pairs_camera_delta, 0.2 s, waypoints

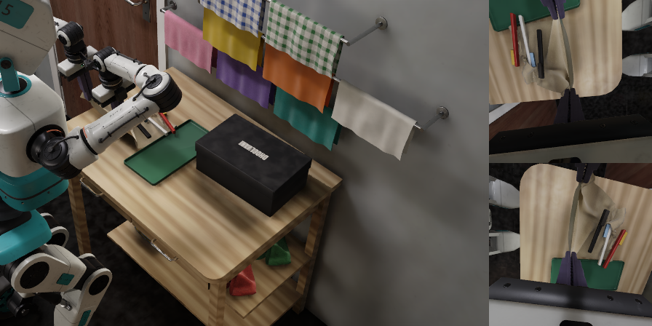R -396 -136 2053, 2 65 76, 70 -56 45, 2. L -521 -227 2134, 3 64 77, -70 56 -45, 2. Base. Camera 1480, 7 -71 -70

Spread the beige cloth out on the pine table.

R: position x=-19 y=+27 z=+3 rotation rx=-1.1 ry=-0.9 rz=+0.8 grip=-2 | L: position x=-20 y=+27 z=+4 rotation rx=-1.8 ry=-0.9 rz=+0.7 grip=-2 | base forward=+0 left=+0 turn_left=+0.0
